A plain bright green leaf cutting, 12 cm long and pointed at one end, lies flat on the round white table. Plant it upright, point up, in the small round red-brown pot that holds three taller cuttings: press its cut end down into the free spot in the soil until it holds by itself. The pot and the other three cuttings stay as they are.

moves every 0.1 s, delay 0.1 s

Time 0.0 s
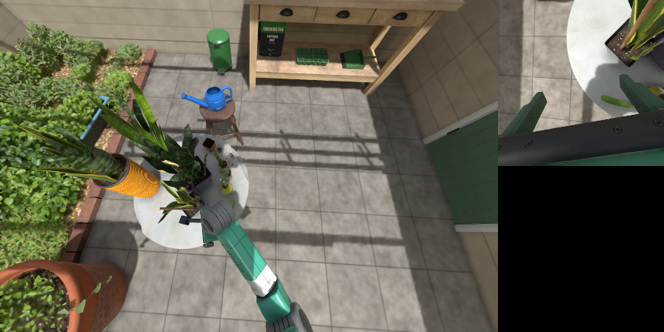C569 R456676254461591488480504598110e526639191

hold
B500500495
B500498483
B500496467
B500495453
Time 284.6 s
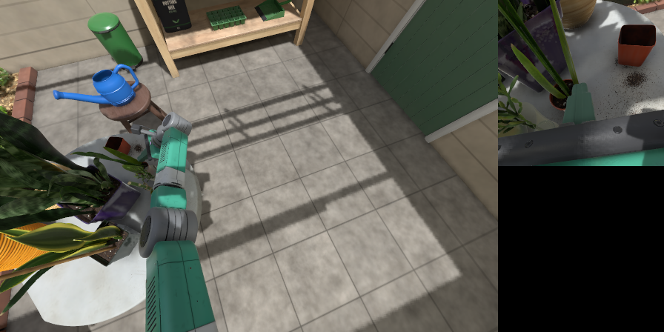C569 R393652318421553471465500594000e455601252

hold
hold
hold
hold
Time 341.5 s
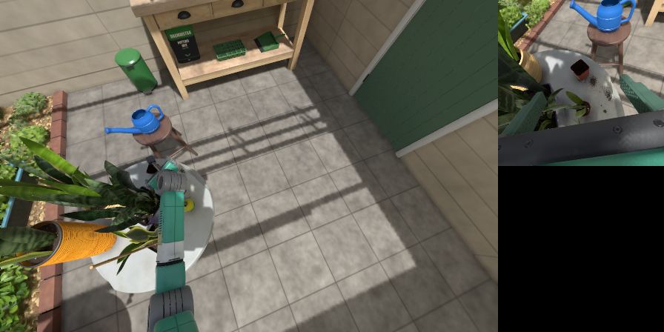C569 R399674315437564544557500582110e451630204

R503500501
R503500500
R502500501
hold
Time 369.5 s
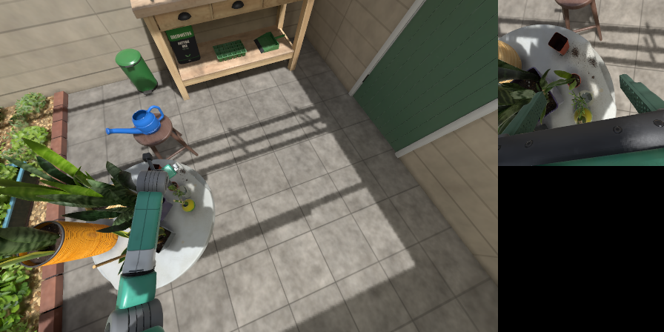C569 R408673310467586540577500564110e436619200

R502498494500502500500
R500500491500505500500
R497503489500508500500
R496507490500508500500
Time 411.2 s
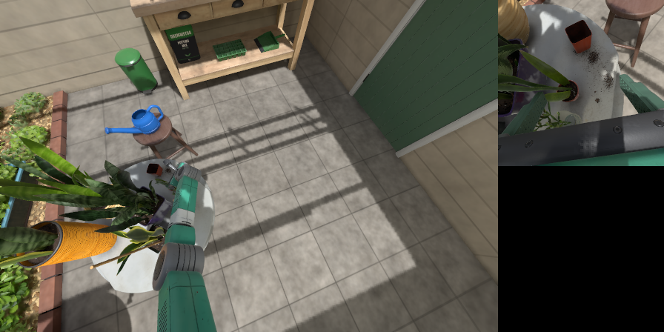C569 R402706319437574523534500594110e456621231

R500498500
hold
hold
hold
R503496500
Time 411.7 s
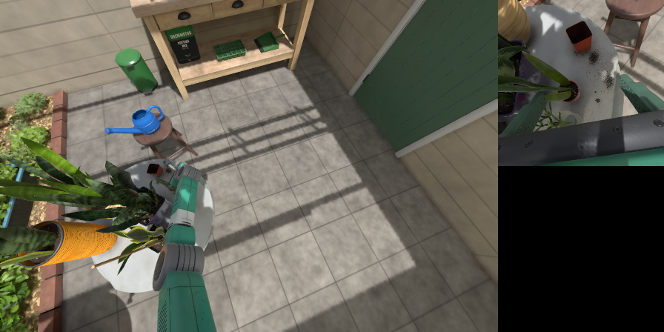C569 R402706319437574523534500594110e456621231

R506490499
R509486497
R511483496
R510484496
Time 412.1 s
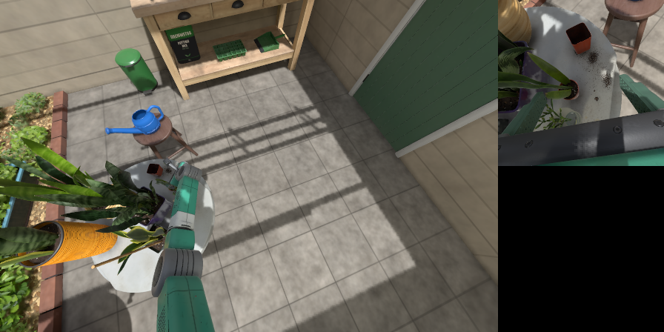C569 R405702318437574523534500594110e455623227

R508488497
R505491498
R504494499
R502497499
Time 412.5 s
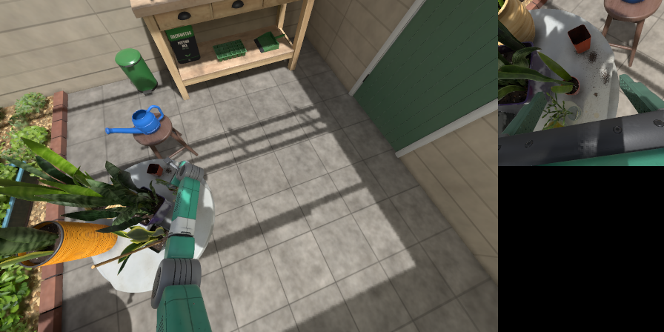C569 R408697317437574523534500594110e454625222

R501499499
hold
R500500500
hold
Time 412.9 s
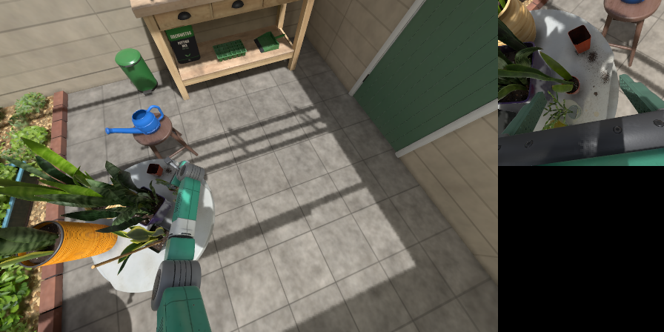C569 R409696317437574523534500594110e454626221

hold
hold
R503492498500501500500
R505483496500502501500e502507486
R508476494501504502500
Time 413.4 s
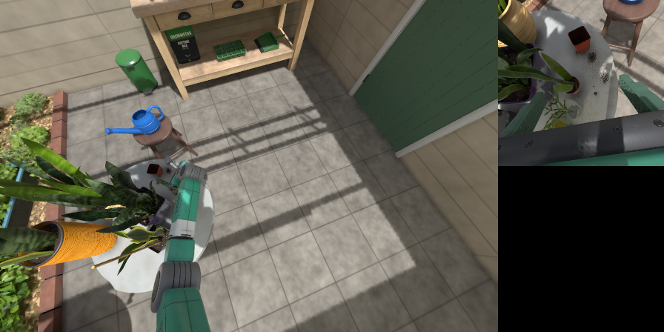C569 R409694316437574524535500594110e454626220

R509472494501506503496
R508468493501507503500
R505469491501507503474e503509476
R497472488502510503500e504509470
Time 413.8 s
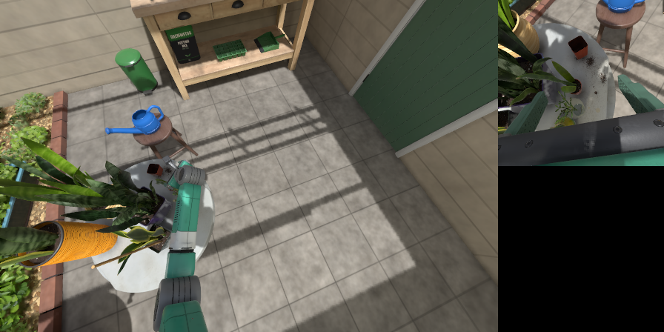C569 R413681313437571530543500590095e455630211

R490476485502514503474e502508465
R483479483502516504500
R482484483502516504473
R478491483503516503500
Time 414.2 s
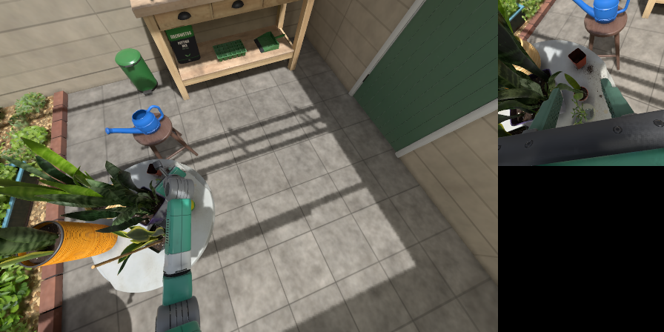C569 R409673308440568543558500582058e455633197

R476499485502516502491
R481508492501511501500
R487513500
R494513504501501500500e501500504
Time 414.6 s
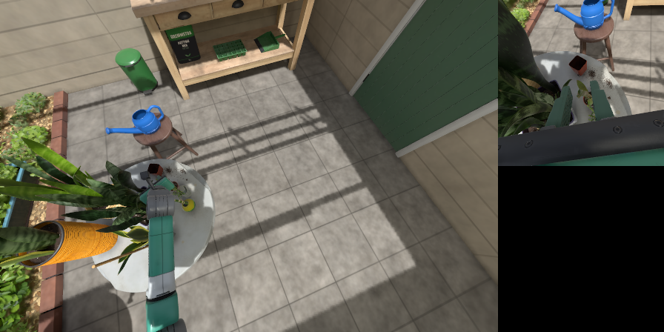C569 R400672302448565556573500568028e450631185

R495510503e503502504
R498506501
R499502501500500500497
R500500500500500500497
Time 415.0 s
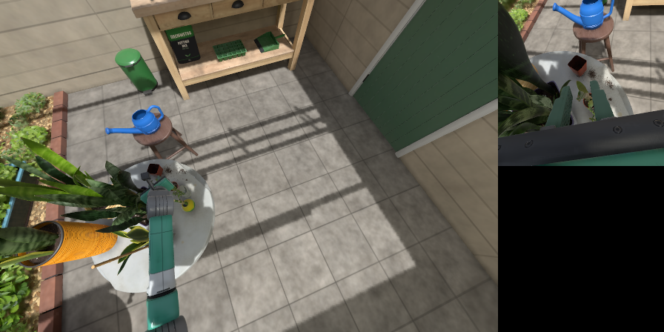C569 R398676304449564557574500567028e450631187

hold
hold
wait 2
R499500500500500500496
R498501499500500500493
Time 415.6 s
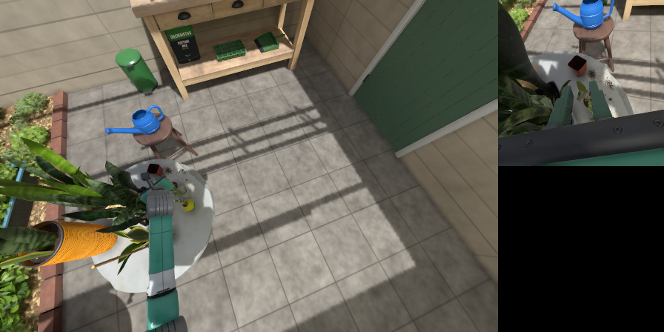C569 R398676304449564557574500567025e450631187

R497501498
R497500498
R497500498500501500500
R497500498
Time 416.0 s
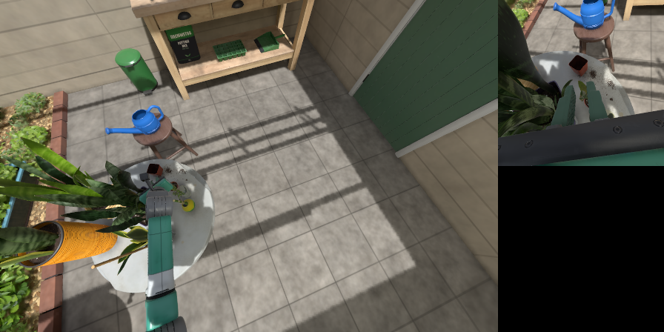C569 R397676303449564557574500567018e450630186

R497500497500501500500
R497500498
R496500498500501500500
R496500498
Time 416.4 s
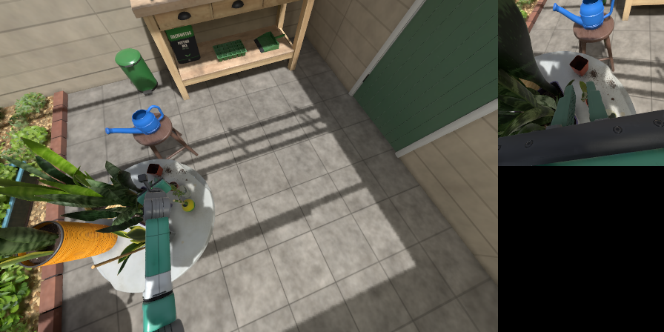C569 R396676302449564558575500566018e449630185

R496500498500501500500
R497500498
R498500498
R499500499500501500500
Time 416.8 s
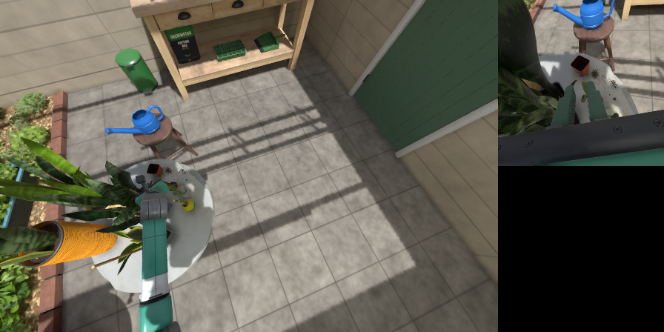C569 R394676301450564558576500565018e448629184

R499500499
hold
R500500500
R502500502500501500500
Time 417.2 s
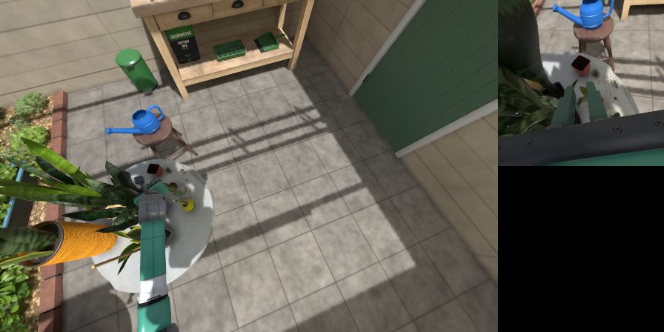C569 R394676301451564559576500565018e447628184

R503500502
R504500503500501500500
R505500503500501500500
R505499503500502500500
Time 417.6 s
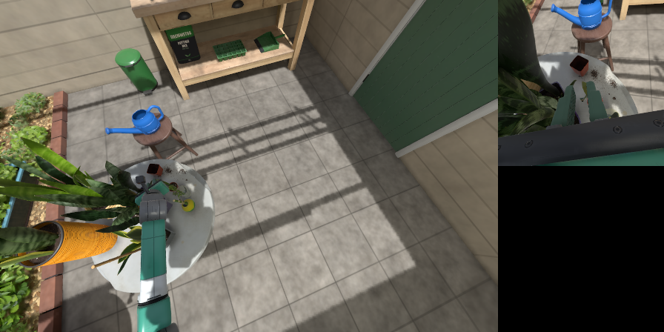C569 R395676302451564559577500564018e447628184

R504500502
R503500502
hold
R501500501500501500509
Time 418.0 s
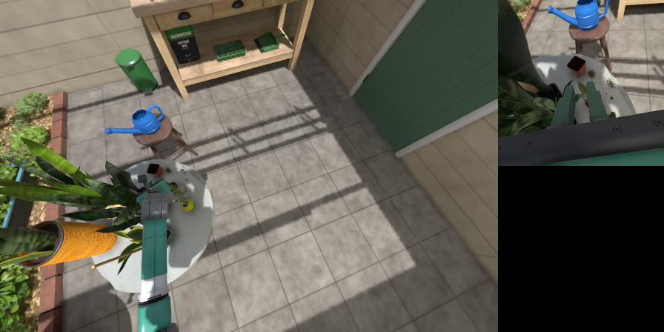C569 R397676303452564560578500562018e447628184

R500500500
R500500498500500500509
R503499495500501500500
R506498491500503500507e503501489
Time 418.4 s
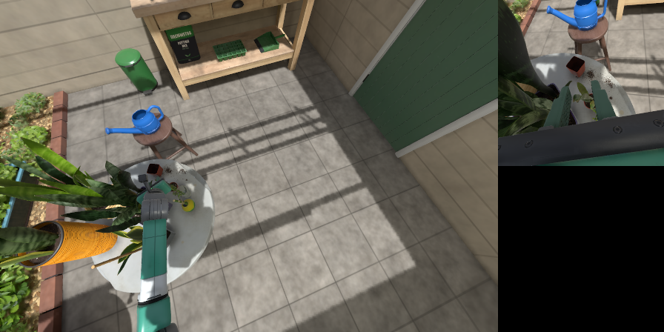C569 R397676303453564560579500562031e447628184

R508497486499506500500e500498482
R512498485498508499525
R516499492498508498500
R520499501498508498531
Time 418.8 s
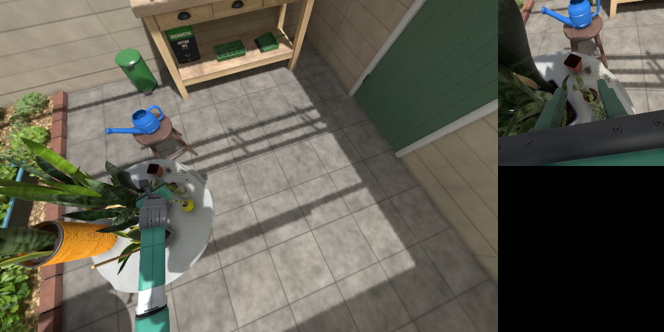C569 R400675298457565563583500556059e446627177

R522499508498507498500
R521499509497507499522
R518500509498506499500e496498505
R514500507499504499504
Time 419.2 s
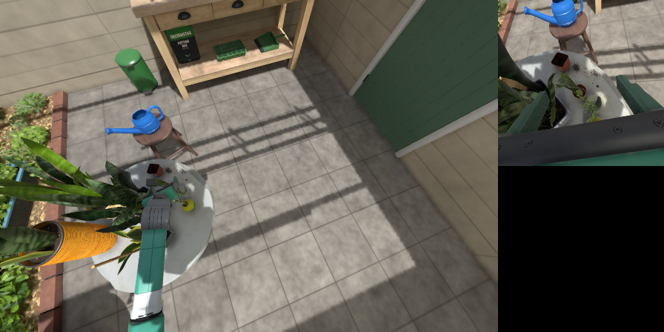C569 R409675299466568565588500547106e443625176

R509499505499502499500
R504498505
R500499504500501500500
hold
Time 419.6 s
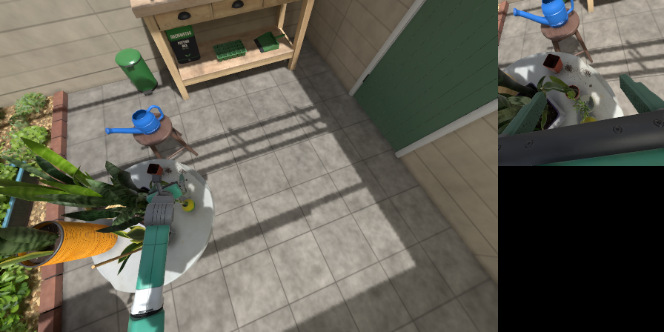C569 R413674302469569565590500543110e442625178

R500500500
hold
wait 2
R500500501
R500499501
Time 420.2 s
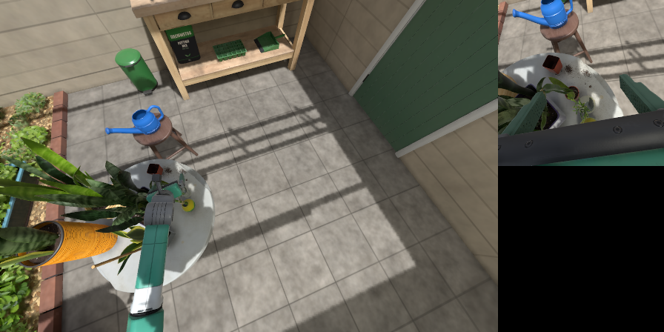C569 R413674302469569565590500543110e442624178

R500498502
hold
R499499502
R499499502
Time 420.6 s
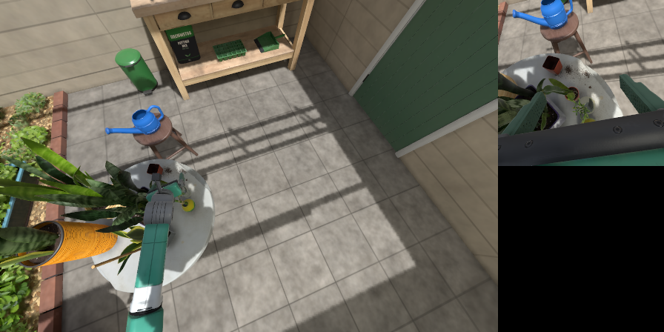C569 R413674303469569565590500543110e442624179

R499498502
R500499502
R499499502
hold
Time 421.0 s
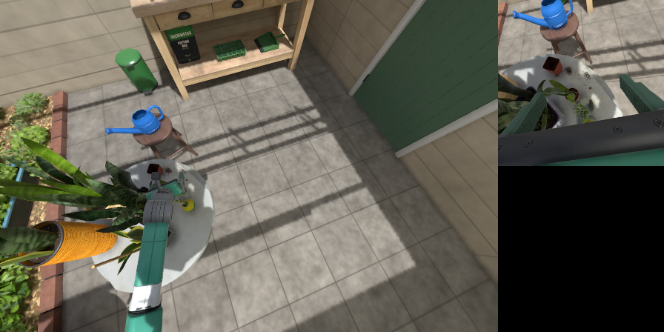C569 R413673304469569565590500543110e441624180

R498499501
R499500501
R499500502
R499500502
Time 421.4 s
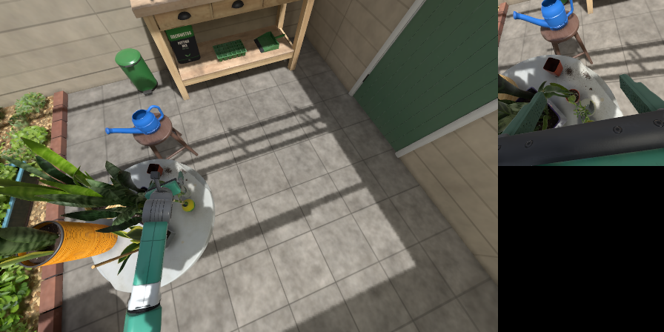C569 R412673304469569565590500543110e441624180

hold
R499499501
R499500501
R499500502
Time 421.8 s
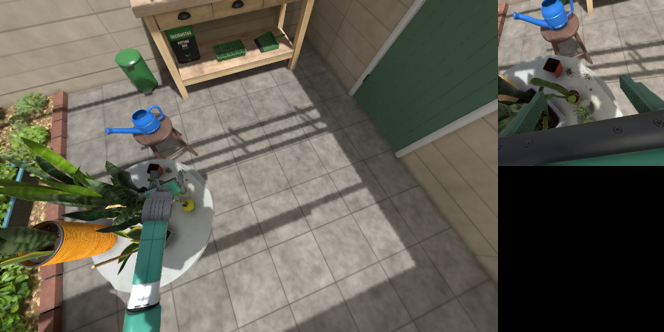C569 R412673305469569565590500543110e440623181

R499500502
R499499502
hold
R499500501
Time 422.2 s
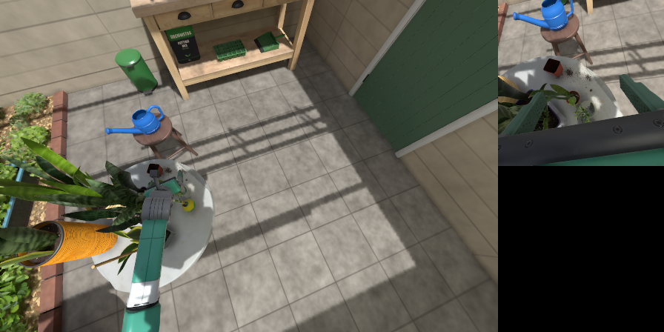C569 R412673306469569565590500543110e440623182

hold
hold
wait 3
R501495499500497500500
R501490497501493501488
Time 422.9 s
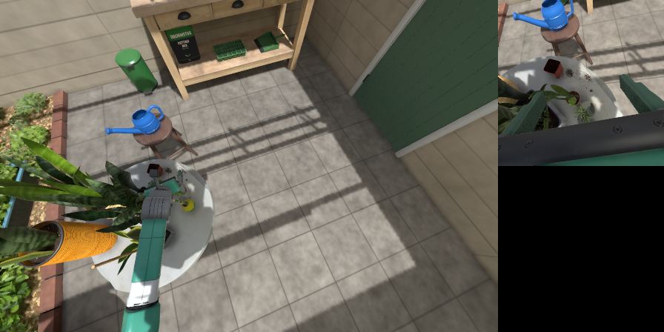C569 R411673306469569565590500543110e440623182

R496491495502488501500e520515501
R490495494502484501489
R488497495502483501500
R487498495501483502488
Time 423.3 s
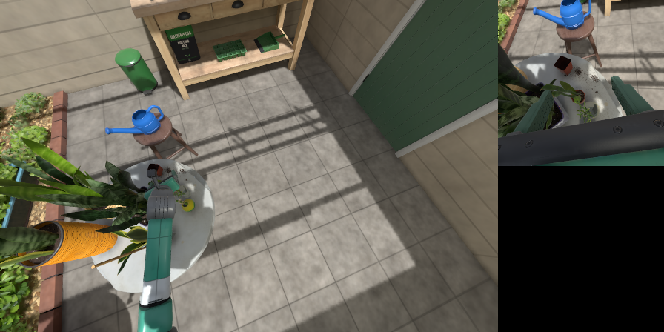C569 R409669304457567560581499559087e446628183

R486498494501482502500
R487498494501482502490
R488499494501483501500e514508514
R487500494501483501491e511506516
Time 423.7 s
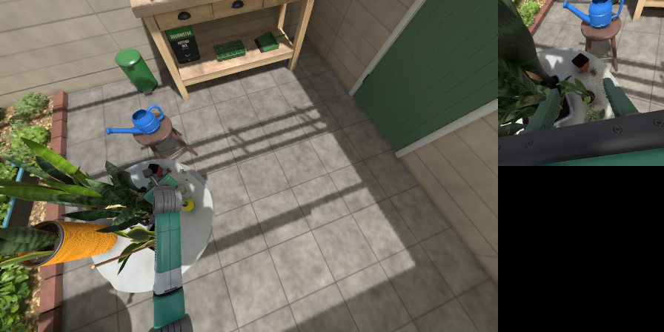C569 R404669302442565548564500577065e453632187

R485501496500482501500e505502519
R484502498500482501491
R484502500500483501500
R484503499500483501492
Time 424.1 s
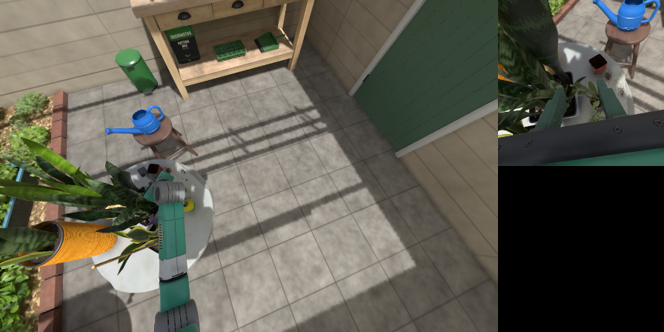C569 R397669300431565533542500591047e455633195

R484504500500483500500
R486507500500485500500
R489510501500491500500
R493512501
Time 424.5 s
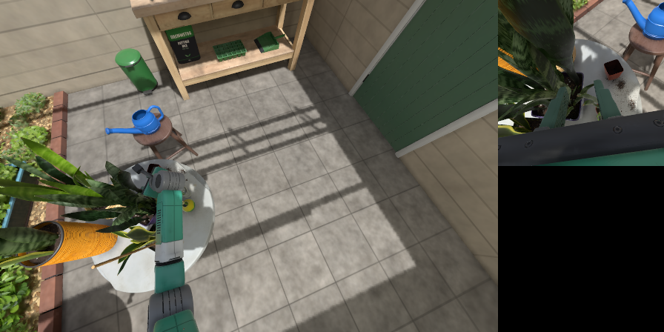C569 R391672300425564517521500598039e451630205

R495511501
R496508501500500500497
R498504501
R500502500
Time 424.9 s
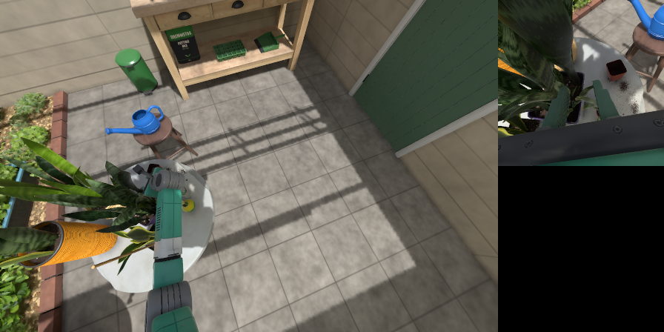C569 R389676301425564515520500598036e450628207

hold
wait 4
R500500501
R500500503
R500500505
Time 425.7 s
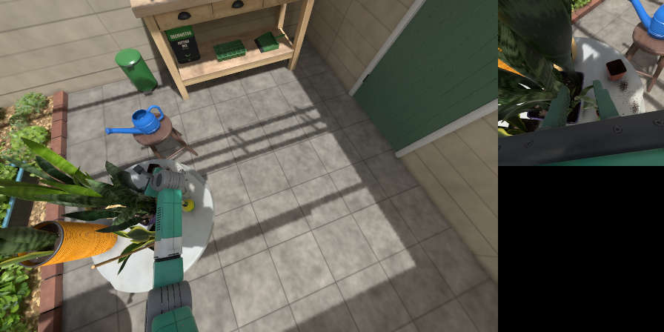C569 R389676301425564516520500598036e450628207

R500500505e501499506
R501500505e502500505
R503500505
R502499505
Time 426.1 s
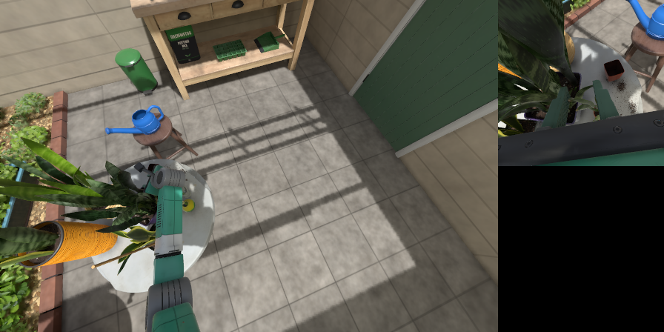C569 R389676303425564516520500598036e450628209

R503499505
R504500504
R504500503
R505500503
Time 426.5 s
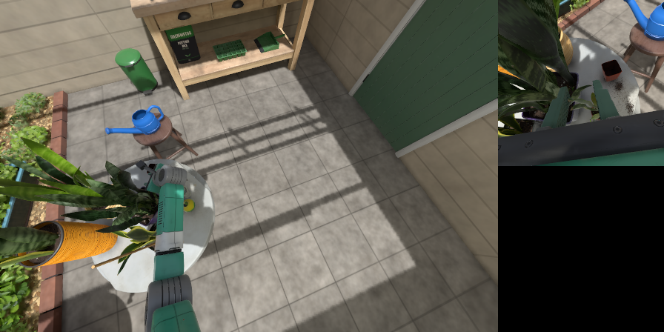C569 R390676305425564516520500598036e450627211

R505500502
R506500501
R506500500
R505500499
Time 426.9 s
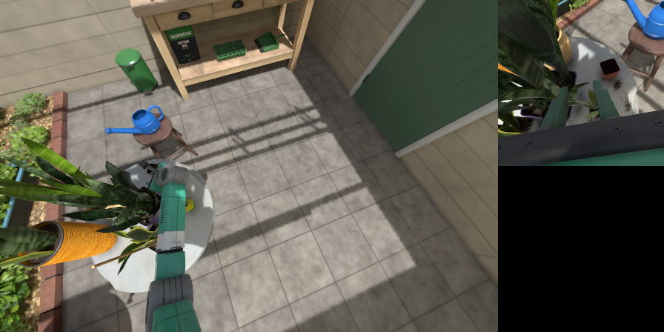C569 R393676306425564516520500598036e451627212

R504501497
R503501496
R503501496
R504501496
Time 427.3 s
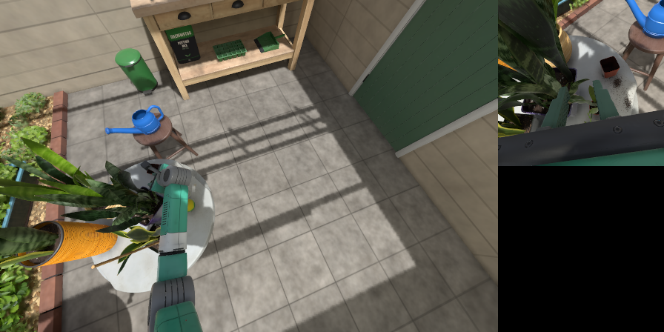C569 R394676304425564516520500598036e452628210

R504501496
R502501496
R500500496
R500500497
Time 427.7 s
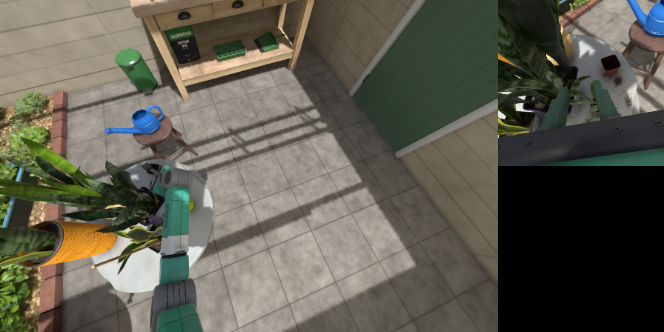C569 R396676303425564516520500598036e453629209

R501500498
R503500498500502500500
R507499497500503500500
R511499496500505500500e511508489
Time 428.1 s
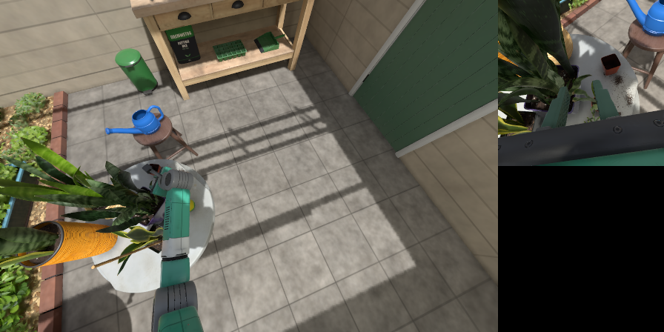C569 R396676302425564517522500598036e453630207

R514499496500506500500
R514499494499507500500
R511498493499509499492
R506499493499511498500
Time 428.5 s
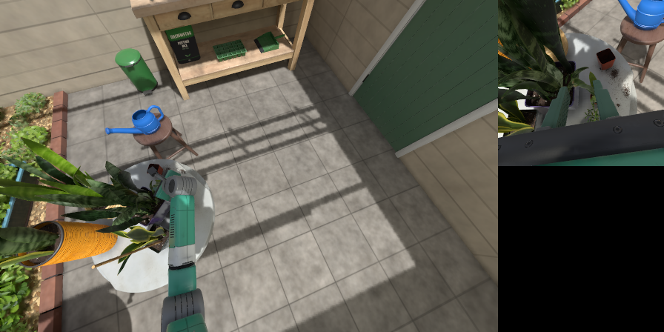C569 R402676299428565523531500595035e458634201

R501499493499513497495
R499498494498514496500
R499498493498514496494e500501481
R500499494498514496500e498500482
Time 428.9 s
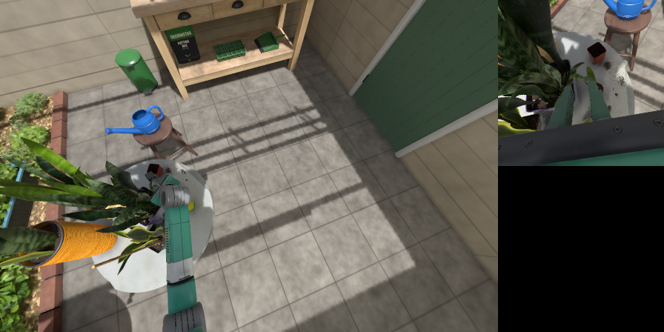C569 R403675297436569535548500588017e459635193

R500499494498514496492
R498499497498513497500
R497499500498513497493
R498500503498512497500
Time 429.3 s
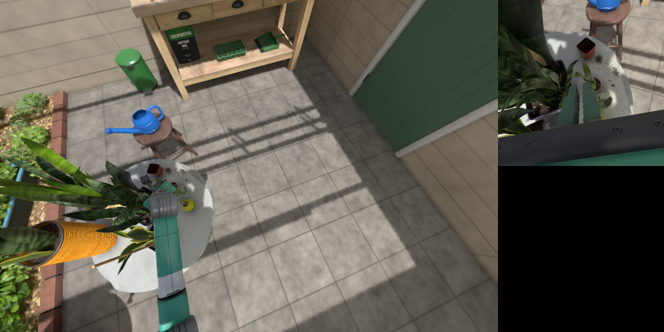C569 R403675295447573544565500576000e457634186

R497500502498509497500
R498499503499506498500
R497499503499504499500
hold
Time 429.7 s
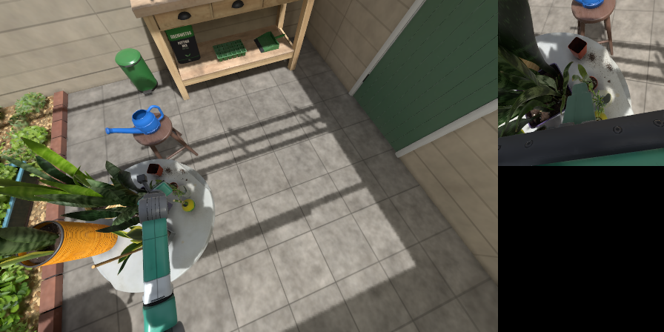C569 R402674296455575548573500568000e450630184

hold
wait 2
R500499500
R500499501
R499499501
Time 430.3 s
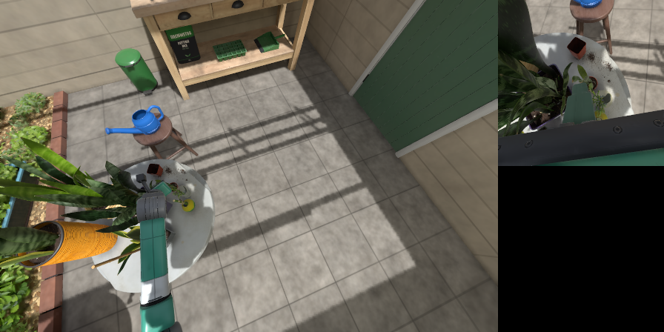C569 R401674296456576549574500567000e449630184

R499499501
R499499501
R499499502
hold
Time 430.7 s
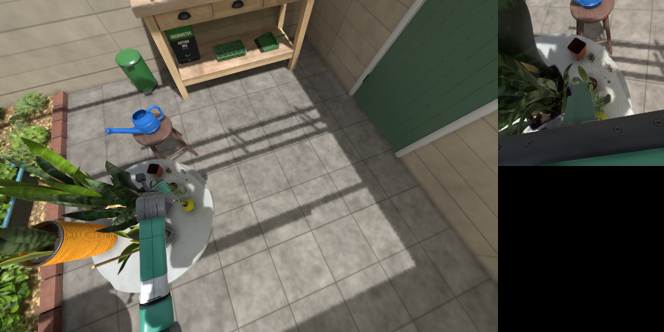C569 R401674297456576548574500567000e448629184

R499499501
R499499501
R499500502
R499500502
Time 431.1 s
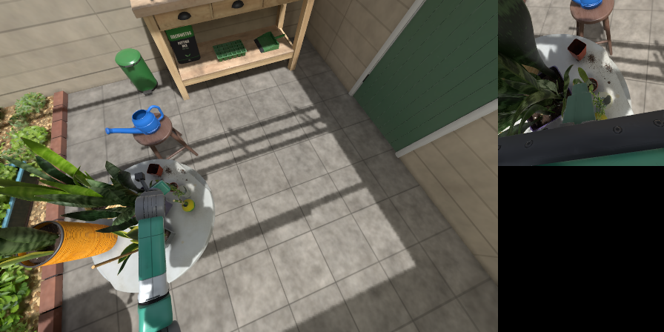C569 R400673297456576548574500567000e448629185

hold
R499500501
R499500502e502501502
R498500502
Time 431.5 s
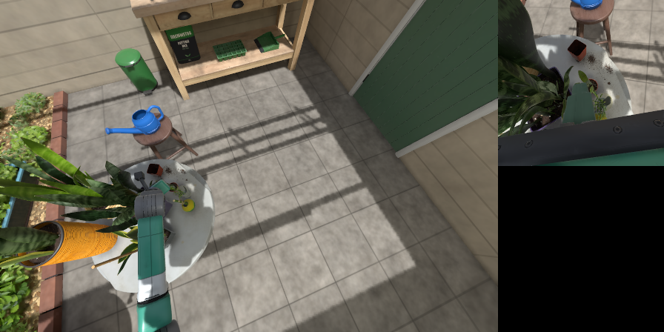C569 R400673298456576549574500567000e447629185

R499500502
R498500501
R499500501
R499500501
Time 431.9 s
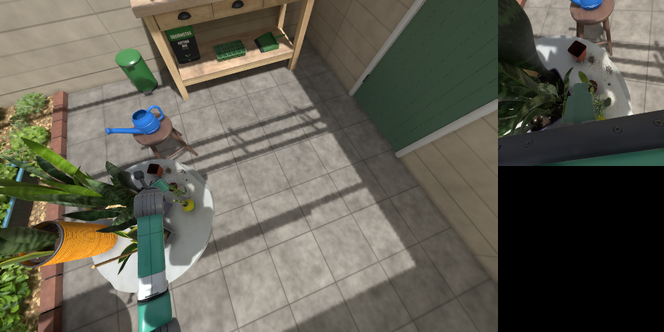C569 R399673299456576549574500567000e447629186

R499500501
R498500501
R498500501
R499500502
